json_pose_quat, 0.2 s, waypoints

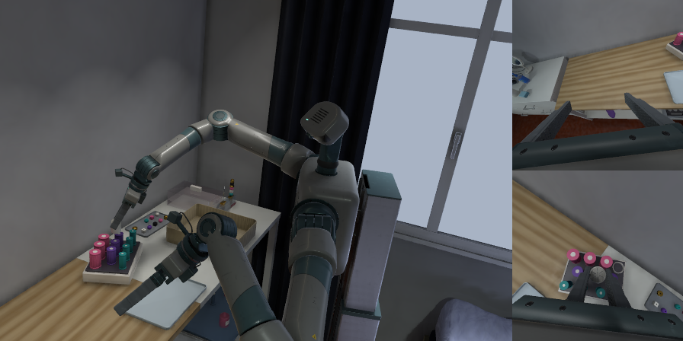R 787 -124 190, 44 10 -89, 23 -97 0, 34. L 469 491 371, 67 11 -73, -8 -97 -22, 128. Base. Camera 139 1345 1059, 9 -93 -36, -99 -14 10
{"right": {"position": [0.787, -0.124, 0.190], "rotation": [0.027, -0.966, -0.113, -0.232], "gripper": 0.034}, "left": {"position": [0.469, 0.491, 0.371], "rotation": [0.088, -0.927, 0.078, -0.355], "gripper": 0.128}, "base": [0.000, 0.000, 0.000]}

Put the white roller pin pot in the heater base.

{"right": {"position": [0.837, -0.171, 0.186], "rotation": [0.027, -0.964, -0.123, -0.234], "gripper": 0.000}, "left": {"rotation": [0.089, -0.927, 0.078, -0.355]}, "base": [0.000, 0.001, 0.000]}
